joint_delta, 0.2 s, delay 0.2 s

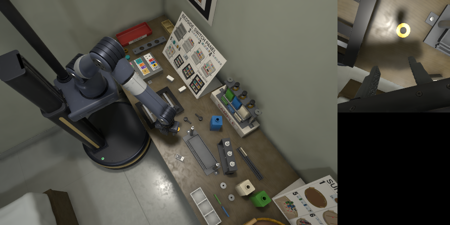R joints 62 50 82 0 48 -107, 288 -433 81, 0 1 -100, 70 -72 -1, 57. Torso joints 540. Base. Camera 132 -761 1122, 19 37 -91, 86 -51 -3

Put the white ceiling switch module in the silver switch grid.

R552621258500619547500
